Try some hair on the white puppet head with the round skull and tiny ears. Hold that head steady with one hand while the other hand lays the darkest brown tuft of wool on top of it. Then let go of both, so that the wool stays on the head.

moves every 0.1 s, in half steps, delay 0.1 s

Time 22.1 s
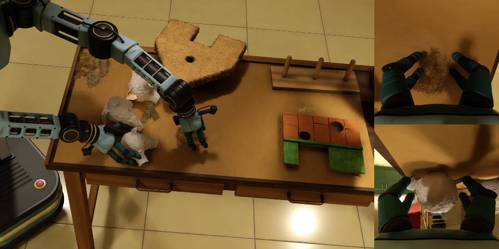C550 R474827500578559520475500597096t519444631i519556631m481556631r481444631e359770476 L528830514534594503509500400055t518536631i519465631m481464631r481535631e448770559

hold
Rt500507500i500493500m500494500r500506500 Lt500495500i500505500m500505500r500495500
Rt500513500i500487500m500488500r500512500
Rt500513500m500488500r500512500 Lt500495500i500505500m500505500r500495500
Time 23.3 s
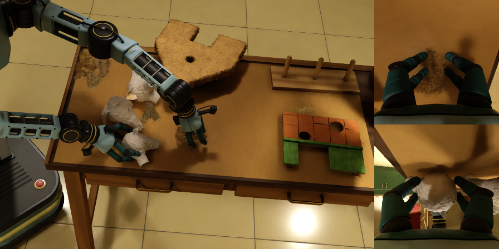C550 R474827500578559520475500597061t519463631i519540631m481546631r481456631e359770476 L527830514534594503509500400030t518523631i519477631m481476631r481524631e448770559

Rr500501500 Lt500495500i500505500m500505500r500495500
Rt500509499i500486499m500486500r500515500 Lt500495500i500505500m500505500r500495500
Rt500518497i500473495m500472497r500528497 Lt500495500i500505500m500505500r500495500
Rt500522495i500466492m500464494r500537493 Lt500495500i500505500m500505500r500495500
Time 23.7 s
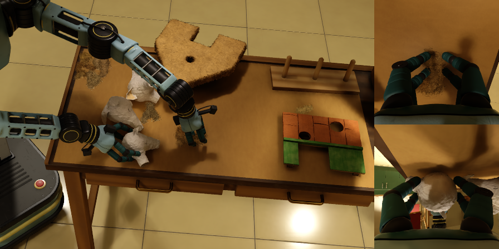C550 R474827500578559520475500597058t519464631i519538631m481545631r481456631e359770476 L527830514534594503509500400018t518517631i519482631m481481631r481518631e448770559

R497500503t500517496i500474494m500470495r500530495 Lt500495500i500505500m500505500r500495500
Rt500511498i500484497m500479498r500522498 Lt500495500i500505500m500506500r500495500
Rt500506499i500490499m500485499r500515499 Lt500495500i500505500m500506500r500495500
Rt499504500i500494500m500490500r500511500 Lt500495500i500505500m500506500r500494500
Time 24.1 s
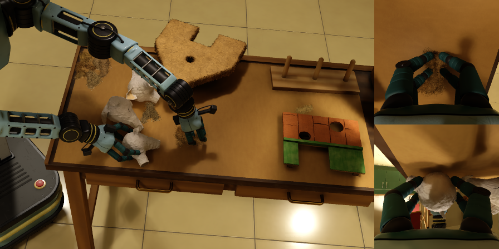C550 R474826500579559520475501597050t519468630i519533631m481542631r481459631e359770476 L527830514534594503509500400007t518511631i519488631m481486632r481514631e448770559

Rt499502500i500497500m500493500r500508500 Lt500495500i500505500m500507499r500494499
Rt499501500i500499500m500495500r500505500 Lt500495500i500505500m500507499r500493499
Rt499500500i501500500m500496500r500504500 Lt500495500i500505500m500508499r500493499
Rm500496500 Lt500495500i500506500m500508499r500492499
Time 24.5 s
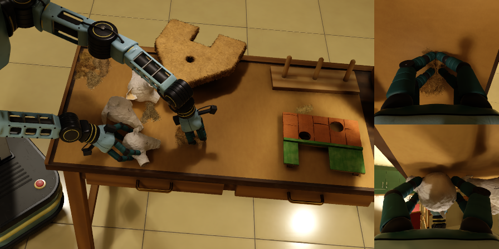C550 R474827500579559520475501597052t519466631i519535631m481544631r481459631e359770477 L527830514534594503509500400000t518506632i519492632m481490632r481511632e448770559

Rt500502500i500499500m500494500r500505500 Li500507499m500503498r500497498
Rt500504500i500496500m500492500r500508500 Lt500494497i500508496m500509496r500492496
Rt500505500i500494499m500490500r500510500 Lt500485492i500521489m500522489r500479489
Lt500477486i500533478m500534479r500466480
Rm500491500 Lt500472480i500541468m500541469r500459470
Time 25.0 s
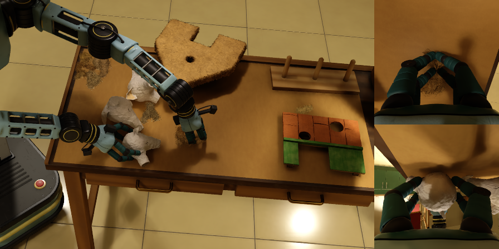C550 R474827500578559520475501597052t518466631i519535631m481544631r481458631e359770476 L527830514534594503509500400000t518503632i519493633m481493632r481509632e448770559

Rt500503500i500496500m500492500r500508500
Rt500502500i500497500m500493500r500507500
Ri500498500m500494500 Lt501474482
hold
Rm500493500
Lt500474482
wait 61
L496476500
L496448500
L495416502
